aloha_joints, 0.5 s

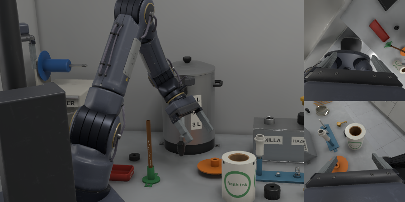R joints 34 18 -18 106 -52 67 134, 163 -573 175, -61 -27 -75, -45 89 5, 110. L joints -55 22 2 78 -12 96 57, 305 -51 434, 0 0 -100, 0 -100 0, 110. Torso joints 525. Base. Camera -1088 158 732, 87 -40 -29, -43 -90 -5
[-0.956, 0.391, 0.028, 1.369, -0.202, 1.675, 0.992, 1.00, 0.602, 0.321, -0.316, 1.842, -0.911, 1.165, 2.330, 1.00, 0.525, 0.000, 0.000, 0.000]

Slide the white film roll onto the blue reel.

[-0.956, 0.390, 0.028, 1.369, -0.202, 1.677, 0.992, 1.00, 0.629, 0.473, -0.430, 1.868, -1.083, 1.153, 2.548, 1.00, 0.524, 0.000, 0.000, 0.000]
